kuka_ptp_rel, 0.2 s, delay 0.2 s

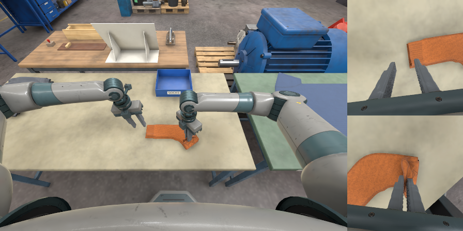R joints 64 25 -90 113 70 -94 142, 449 -78 50, -11 -8 -99, -81 -58 13, 8. L joints 74 47 -96 116 75 -69 72, 511 184 83, 0 -17 -98, 1 -98 17, 44. Torso joints 789. Base. Head 0 54. Camera 129 1 704, 58 0 -81, 0 -100 0

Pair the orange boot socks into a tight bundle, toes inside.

R: PTP_REL {A1 -0.29, A2 -0.78, A3 -0.21, A4 -1.72, A5 0.20, A6 -0.05, A7 -0.74}
R: GRIP(7.8)
